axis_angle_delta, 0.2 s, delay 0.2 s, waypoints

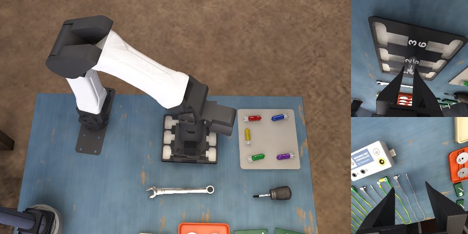R 397 -296 115, -2 0 -100, 1 100 0, 75. L 325 262 24, 2 -31 -95, 100 10 0, 25. Camera 346 -56 989, -7 37 -93, 99 16 -1

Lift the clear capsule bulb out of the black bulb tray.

right position: 0.0 0.0 0.0
left position: -0.2 0.0 0.2; rotation: -0.03 0.00 1.00 0.4; gripper: 2.6
